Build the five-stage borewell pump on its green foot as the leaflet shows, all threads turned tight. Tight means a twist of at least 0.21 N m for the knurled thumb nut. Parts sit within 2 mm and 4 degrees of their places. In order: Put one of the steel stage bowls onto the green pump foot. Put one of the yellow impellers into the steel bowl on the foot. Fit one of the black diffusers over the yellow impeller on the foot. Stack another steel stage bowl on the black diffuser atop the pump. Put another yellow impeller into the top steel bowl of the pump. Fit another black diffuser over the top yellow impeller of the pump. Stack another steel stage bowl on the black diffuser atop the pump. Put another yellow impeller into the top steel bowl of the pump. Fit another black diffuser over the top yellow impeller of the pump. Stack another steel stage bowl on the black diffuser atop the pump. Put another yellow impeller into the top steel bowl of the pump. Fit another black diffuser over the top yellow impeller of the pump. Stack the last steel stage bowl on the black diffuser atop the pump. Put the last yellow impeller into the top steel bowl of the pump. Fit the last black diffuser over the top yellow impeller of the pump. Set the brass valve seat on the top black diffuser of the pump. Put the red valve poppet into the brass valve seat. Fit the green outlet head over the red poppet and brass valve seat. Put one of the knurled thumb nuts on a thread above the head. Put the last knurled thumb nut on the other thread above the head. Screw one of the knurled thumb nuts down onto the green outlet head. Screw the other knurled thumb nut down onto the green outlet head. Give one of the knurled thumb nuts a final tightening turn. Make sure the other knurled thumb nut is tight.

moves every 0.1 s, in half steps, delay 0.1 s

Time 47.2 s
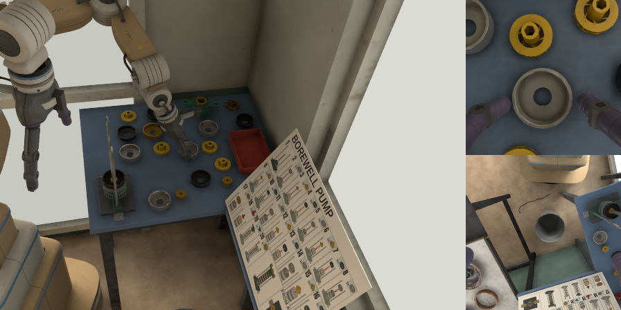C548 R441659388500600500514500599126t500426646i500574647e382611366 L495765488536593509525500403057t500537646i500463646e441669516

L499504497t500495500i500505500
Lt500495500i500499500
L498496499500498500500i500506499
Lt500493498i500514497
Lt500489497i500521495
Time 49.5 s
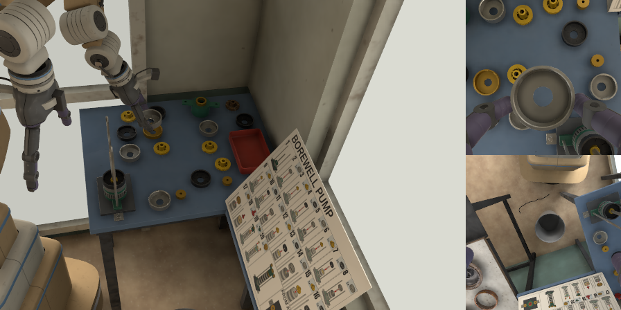C548 R441659388500600500514500599126t500426646i500574647e382611366 L467717470537592510526500403051t500534646i500466646e426629508

L450418441e450436454
L447422438e456448456
L443428437e457456457
L441438436
L441460443
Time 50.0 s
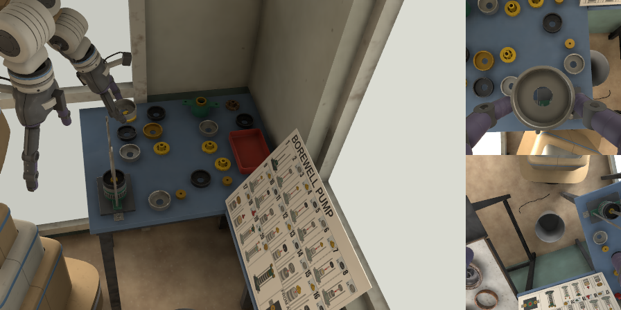C548 R441659388500600500514500599126t500426646i500574647e382611366 L454697455537592510526500403051t500534646i500466646e413615496

L449490452
L466526463
L483556475499502502500
L500576487
L509582497e550532470
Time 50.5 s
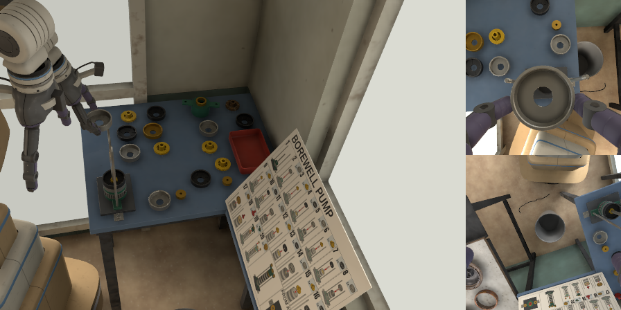C548 R441659388500600500514500599126t500426646i500574647e382612366 L445703445536593510525501403051t500534646i500466646e417616487

L513572500e544532474
L510556501e535530482
L504530501
hold
L498496499
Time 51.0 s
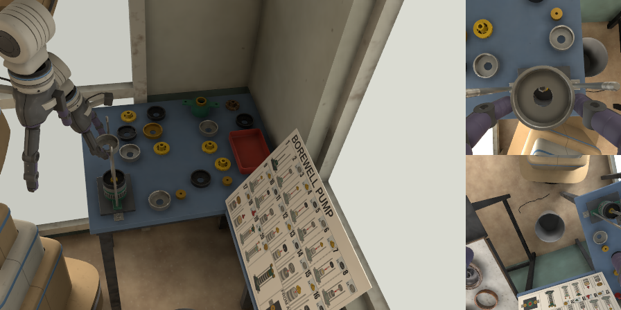C548 R441659388500600500514500599126t500426646i500574647e382612366 L448718445536593510525501403051t500534646i500466646e424622482

hold
L500498500
L506500502501500498500
L510508503
L506534502
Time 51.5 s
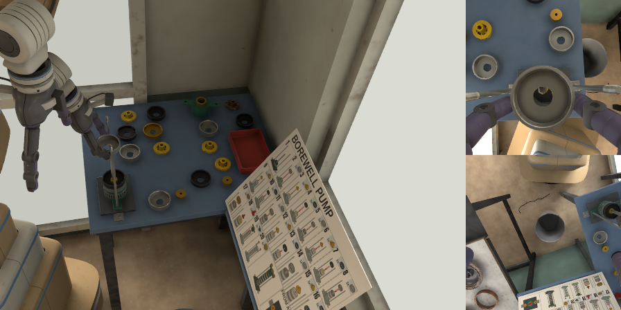C548 R441659388500600500514500599126t500426646i500574647e382612366 L449718446537592510525500403051t500534646i500466646e425623482

L500558500
L498568499
L498570499501500498500
L498570499
L496566499e530548466
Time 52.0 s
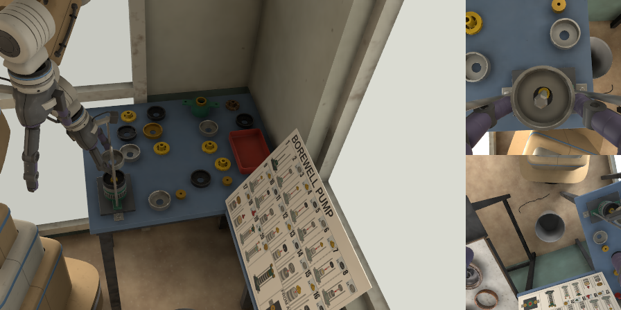C548 R441659388500600500514500599126t500426646i500574647e382612366 L450734446537592510525501403051t500534646i500466646e433632475

L496550501e520536477
L497530501
L498518499
L498510499
hold
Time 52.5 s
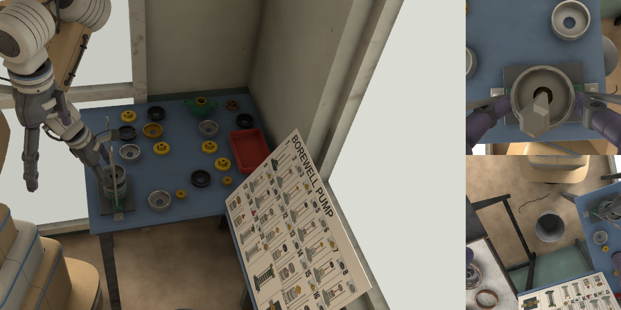C548 R441659388500600500514500599126t500426646i500574647e382611366 L450747446537592510525501403051t500534646i500466646e438642469

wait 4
L497498501
hold
hold
hold
L496500501t500491498i500514497
L496498501t500497500i500505500
Lt500501500i500499500
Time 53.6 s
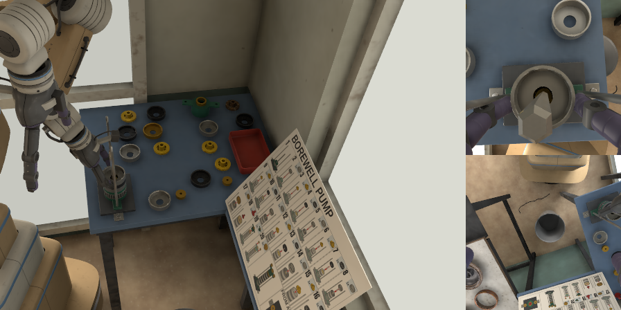C548 R441659388500600500514500599126t500426646i500574647e382611366 L450747446537592510525501403051t500534646i500466646e439642469

L498498499t500501500i500498500
Lt500501500
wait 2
L489492496
L477484493498500499500
L466460487
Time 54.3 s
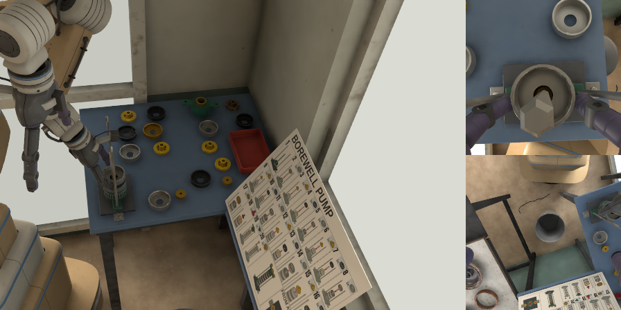C548 R441659388500600500514500599126t500426646i500574647e382611366 L448746446537592510525500403055t500536646i500464646e438641468

L463434477501500498500
L472418463
L484412453t500494500i500506500
L497410446501500498500t500488500i500512500e450448498
L509414448t500488500e453456495
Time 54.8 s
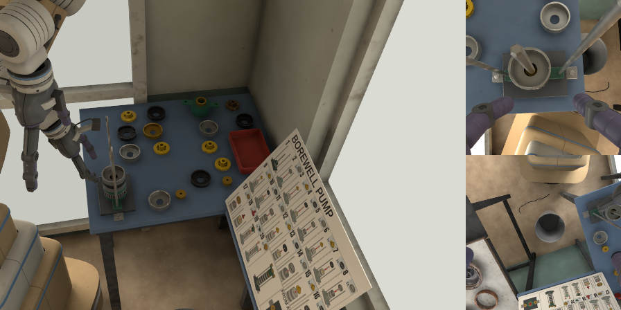C548 R441659388500600500514500599126t500426646i500574647e382611366 L442727437539592510525500403049t500533646i500467646e425626467

L523430461501500498500t500499500i500504500e472474501
L540452481501500498500t500496499i500506499e491490510
L559472507t500497500i500504500
L572490530501500496500
L579506549t500497499i500505499
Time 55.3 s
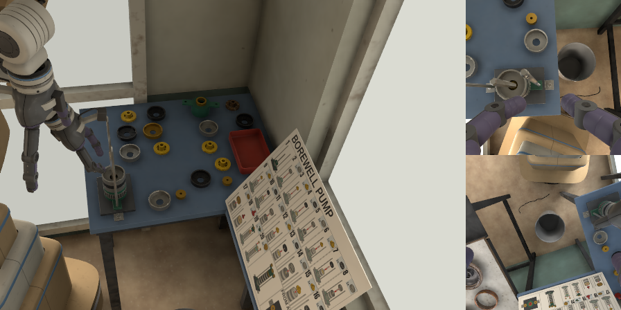C548 R441659387500600500514500599126t500426646i500574647e382611366 L451714431540591511525500403030t500524646i500477646e422622469

L580518558499500496500t500499500i500501500
L576524563499500496500t500496499i500505499
L575530567501500496500t500502501i500498501
L575534567502500494500t500497499i500505499
L571534565t500502501i500498501
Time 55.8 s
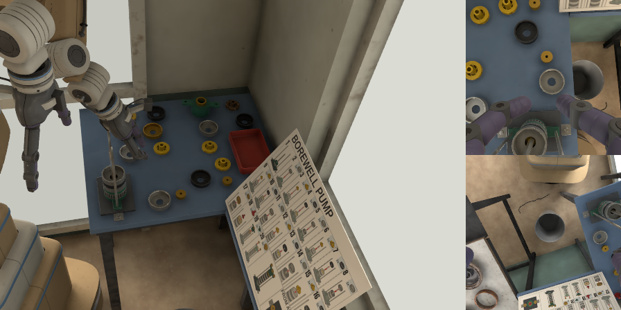C548 R441659388500600500514500599126t500426646i500574647e382611366 L475721448542590511525500403024t500521646i500481646e433630485

L569534565e530546550
L572536564499500496500t500502501e533560553
L572538564500500494500e534572555
L572540564502500494500e530574550
L573544560502500494500e525574540
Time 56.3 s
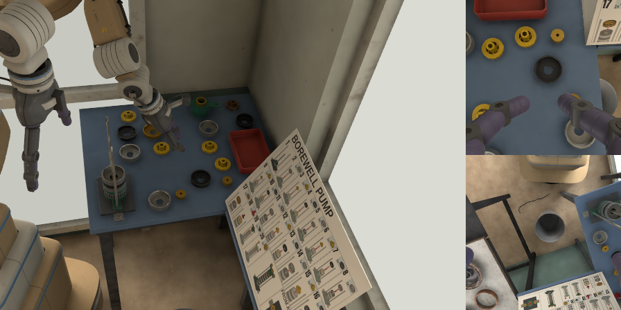C548 R441659388500600500514500599126t500426646i500574647e382611366 L495731466544589512525500403025t500522646i500480646e441646499

L569548554e521568526
L562558541e521572513
L557566525500500494500e520568496
L552572515e521568482
L547570509500500494500e518568478
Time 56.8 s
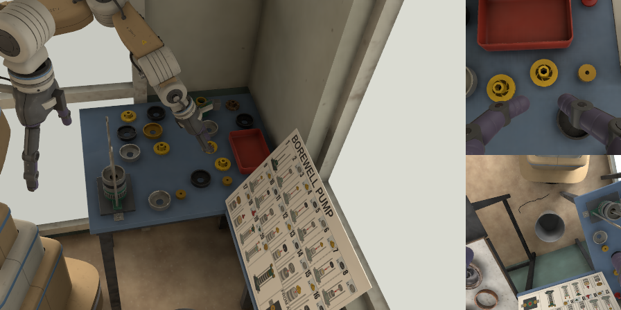C548 R441659388500600500514500599126t500426646i500574647e382611366 L512746477545588513526500403026t500522646i500479646e445661502

L539560509e513562479
L528544505501500496500e510554476
L515524501e506532483
hold
hold
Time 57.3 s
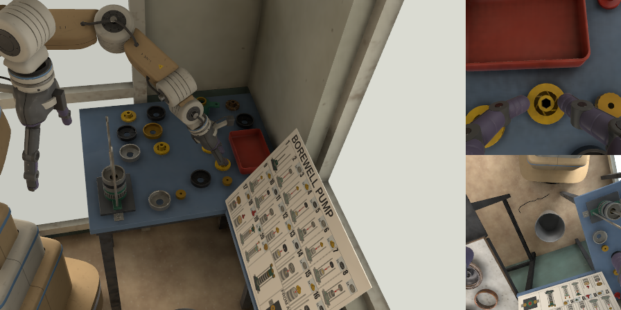C548 R441659388500600500514500599126t500426646i500574647e382612366 L522761480547587513526501403026t500522646i500479646e448674497

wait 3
L497496497
hold
L497496497
hold
hold
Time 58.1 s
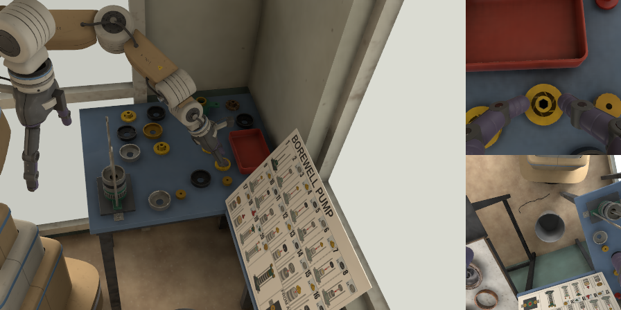C548 R441659388500600500514500599126t500426646i500574647e382612366 L522760479548587513526500403026t500522646i500479646e448674497

L496506499
L496514499499500497500t500495500i500505500
L496514499
L496510499t500495500i500505500
L497504497t500495500i500505500
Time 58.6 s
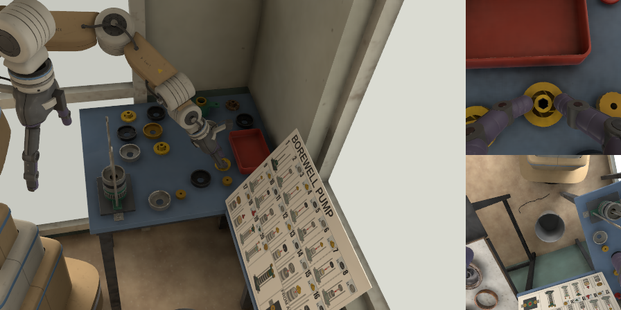C548 R441659388500600500514500599126t500426646i500574647e382612366 L522764479549586513526500403016t500517646i500484647e448676498

Lt500495500i500505500
L496498499t500495500i500501500
Lt500498499i500504499
Lt500494497i500510496
Lt500491495i500517493
Lt500489495
Li500516493
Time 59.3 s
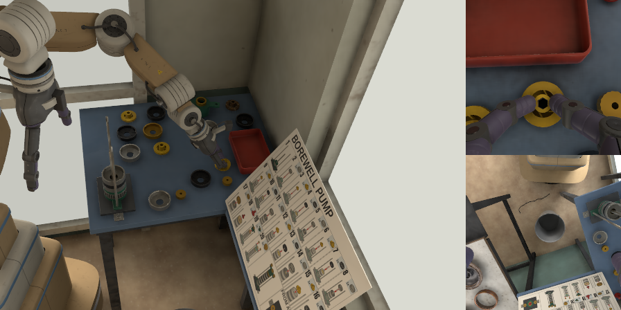C548 R441659388500600500514500599126t500426646i500574647e382612366 L522764479549586513526499403010t500513646i500486646e448677498

L498494499t500494498i500509497
L498484499502500501500t500496499i500507498
L492470498
L468456489
L442446483t500495498
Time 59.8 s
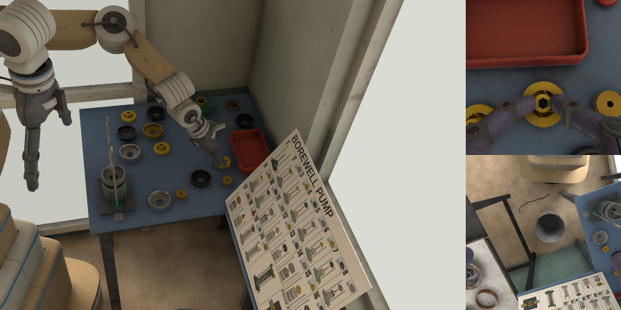C548 R441659388500600500514500599126t500426646i500574647e382612366 L519759479549586513526500403011t500514646i500486647e448672500

L425438478t500494498i500508497
L418434473t500493497i500510496
L422430468t500492497i500512495
L427428466t500491496i500513494
L426422463t500490496i500515494e485428480
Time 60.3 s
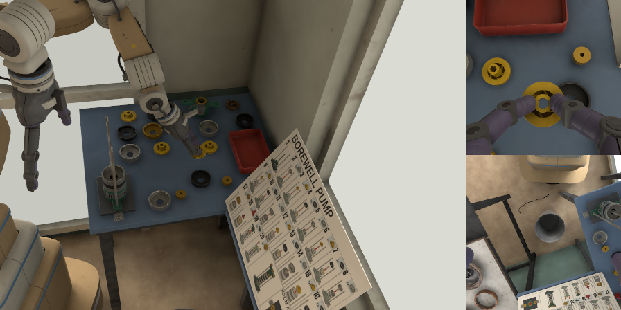C548 R441659388500600500514500599126t500426646i500574647e382612366 L499741471549586513525500403010t500513646i500486646e444659506

L426424461501500503500t500489495i500516493e479410468
L426422461e469402460
L428422462e461406458
L426424461e454412460
L425426461e448418460
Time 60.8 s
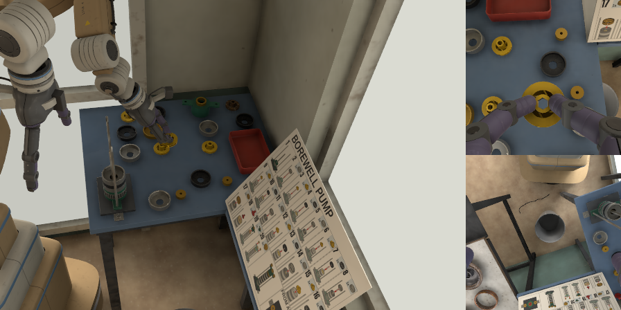C548 R441659388500600500514500599126t500426646i500574647e382611366 L480721462550586513525500403010t500513646i500487646e434634497

L423430460e447428464
L421434457e449442469
L418440456e451452469
L416450456e454458468
L417472458
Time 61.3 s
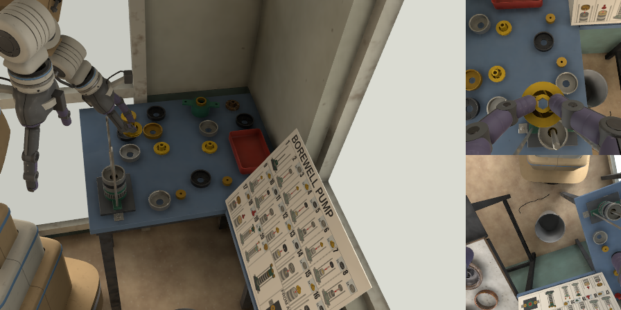C548 R441659388500600500514500599126t500426646i500574647e382612366 L459705451550586513525500403010t500513646i500487646e420618488

L428498464
L455524477
L481542487
L502550494t500491497i500514495
L513544500t500495498i500509497
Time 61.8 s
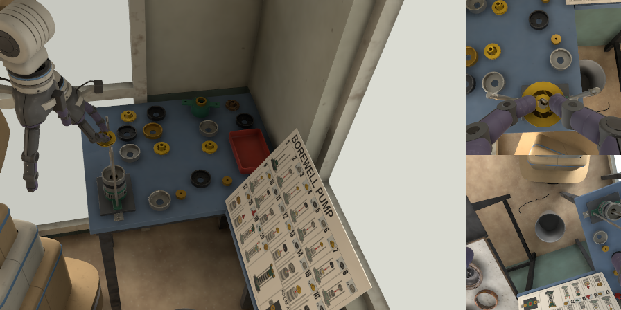C548 R441659388500600500514500599126t500426646i500574647e382612366 L449712446549586514526501403010t500513646i500487646e421619478

L510524503i500508497
Lt500495498i500507497
L496498499
hold
hold
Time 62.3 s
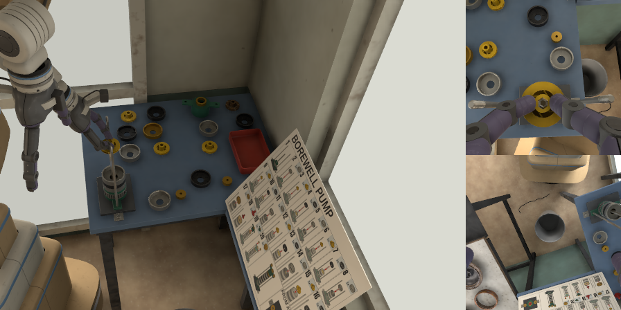C548 R441659388500600500514500599126t500426646i500574647e382611366 L451716446549586513526501403011t500514646i500486646e423621477

L498504499500502500500
L497508501
L497510501
L498512499
L496514499498500499500
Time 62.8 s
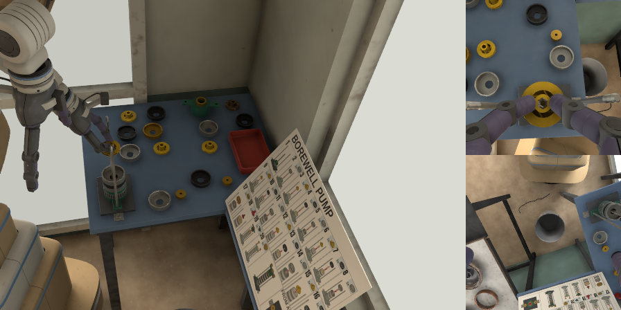C548 R441659388500600500514500599126t500426646i500574647e382611366 L451719446549586513525501403011t500514646i500486646e425623476

L496512499
L498506499
hold
hold
hold
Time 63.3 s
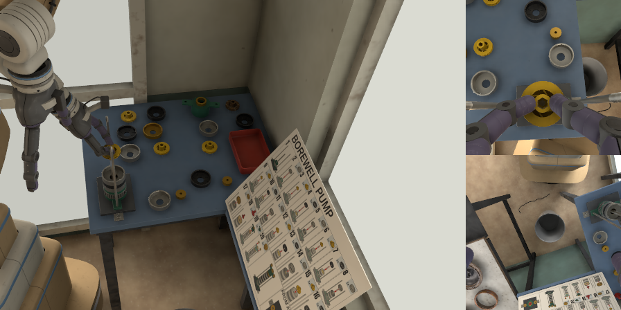C548 R441659388500600500514500599126t500426646i500574647e382611366 L451721446549586512525500403011t500513646i500486646e426624475

hold
L498498499
hold
hold
L497536501e516520476
L498574499500498500500e533546452
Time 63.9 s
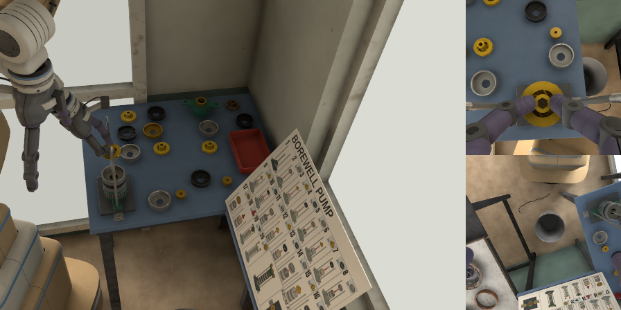C548 R441659388500600500514500599126t500426646i500574647e382611366 L451724446549586512525500403011t500513646i500486646e427626473

L498588499i500509497
L496584499t500494498i500510497
L496562499t500492497i500512496
L496536499t500491497i500513495
L496518499t500493497i500512495
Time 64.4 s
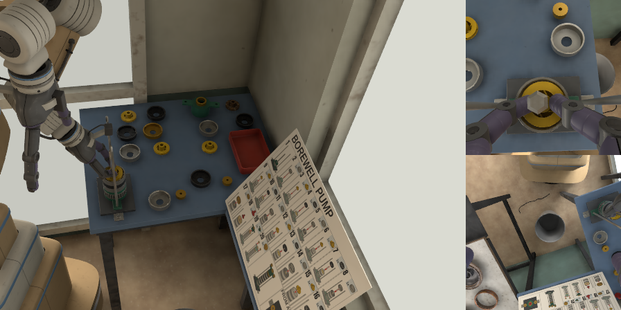C548 R441659388500600500514500599126t500426646i500574647e382611366 L451743446549586513526500403010t500513646i500486647e435640462

L496510499t500496498i500508497
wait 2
Lt500494498i500509497
Lt500493498i500511496
Lt500494498i500509497
Lt500498499i500503499
L498498499t500501500i500499500
Lt500504500i500497500
Lt500503500
hold
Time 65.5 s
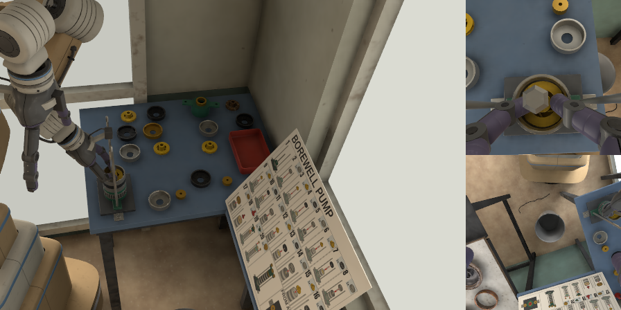C548 R441659388500600500514500599126t500426646i500574647e382611366 L451745446549586513525500403015t500515646i500484646e436642461

hold
Lt500501500
Li500498500
hold
Lt500502500
L497496501
L497484501
L498466499
L498436499i500501500
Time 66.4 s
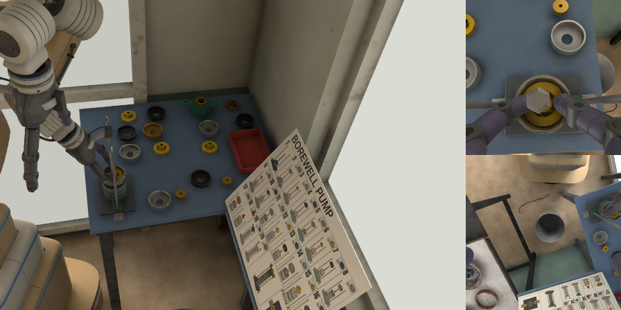C548 R441659388500600500514500599126t500426646i500574647e382611366 L451741446549586513525500403019t500518646i500482646e435639463

L498408499
L498398499e453426554
L498394499502500501500e448432557
L496396499e450446555
L500400500e453456552
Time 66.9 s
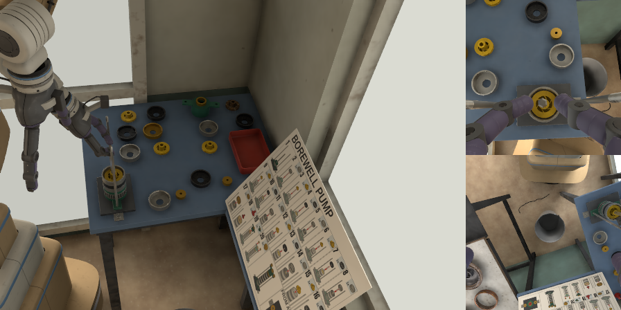C548 R441659388500600500514500599126t500426646i500574647e382611366 L451715446549586513525500403019t500518646i500483646e422620478

L512420502e467472544
L525450506499500502500t500507500i500493500
L546476513t500519500i500481500
L565500521499500502500t500521500i500478500
L572530526499498504500
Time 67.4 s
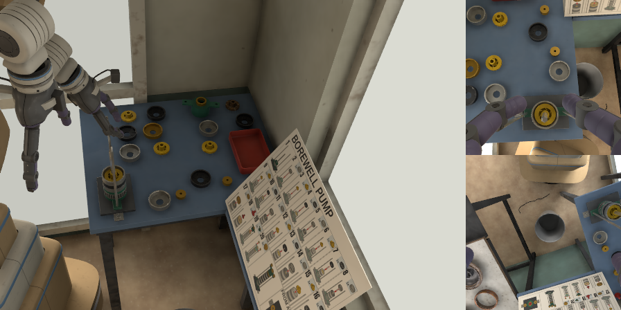C548 R441659388500600500514500599126t500426646i500574647e382611366 L461704449547588512525500403049t500534646i500468647e421619488

L572556526499498504500t500506500
L568572524499500502500
L561576520499502502500e549552505
L560580522499500502500
L556580521499500502500
